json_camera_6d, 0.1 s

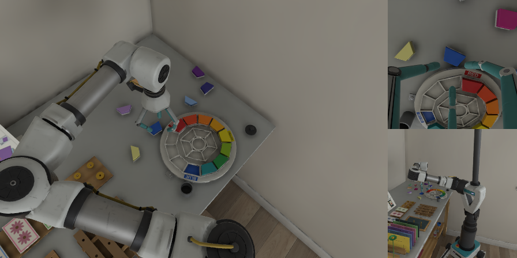R -119 -15 848, -6 46 89, 83 -47 30, 57, tips 0 -34 199, 30 17 200, -31 18 200. Base. Camera 818, 7 -46 -88
{"arm": {"position": [-0.119, -0.015, 0.848], "rotation": [-0.551, -0.757, 0.352, 0.832, -0.469, 0.295], "gripper": 0.057, "thumb": [0.000, -0.034, 0.199], "index": [0.030, 0.017, 0.200], "middle": [-0.031, 0.018, 0.200]}, "base": [0.000, 0.000, 0.000]}

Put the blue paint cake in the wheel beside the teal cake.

{"arm": {"position": [-0.140, -0.024, 0.866], "rotation": [-0.276, -0.860, 0.430, 0.959, -0.216, 0.183], "gripper": 0.057, "thumb": [0.000, -0.034, 0.199], "index": [0.030, 0.017, 0.200], "middle": [-0.031, 0.018, 0.200]}, "base": [0.000, 0.000, 0.000]}
